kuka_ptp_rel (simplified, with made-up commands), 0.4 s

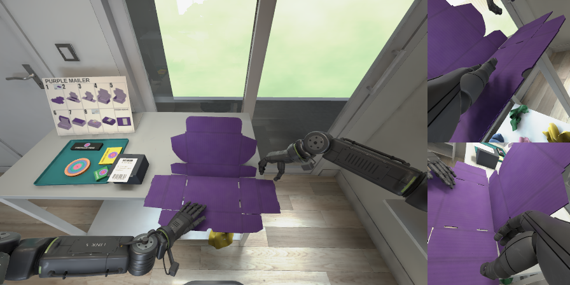R joints 60 61 -74 99 103 -55 -26, 472 -207 905, -24 12 -96, 55 84 -4, 39, tips 15 14 105, 17 65 105, 4 66 106, -10 66 102, -23 68 92. L joints 37 55 -100 127 -28 -44 89, 329 76 789, 20 -26 -95, -81 51 -30, 17, tips 47 -87 62, 23 -121 82, 1 -114 99, -15 -111 92, -34 -103 71. Torso joints 743. Base. Head 0 45. Camera 133 -1 1416, 71 0 -71, 0 -100 0

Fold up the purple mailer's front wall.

R: PTP_REL {A1 1.23, A2 -9.17, A3 -5.48, A4 4.79, A5 -14.88, A6 6.74, A7 9.79}
R: GRIP(39.9)
R: SET_thumb({thumb_x -2.9, thumb_y 0.8, thumb_z -0.3})
R: SET_little({little_x -1.2, little_y -0.1, little_z 0.0})
L: PTP_REL {A1 -8.72, A2 10.22, A3 -0.90, A4 4.77, A5 -14.32, A6 8.70, A7 7.78}
L: GRIP(24.1)
L: SET_index({index_x 0.1, index_y -1.0, index_z -1.5})
L: SET_middle({middle_x 2.5, middle_y -14.6, middle_z -12.8})
L: SET_ring({ring_x -0.1, ring_y -2.8, ring_z -2.9})
SET_torso({t1 -0.9})
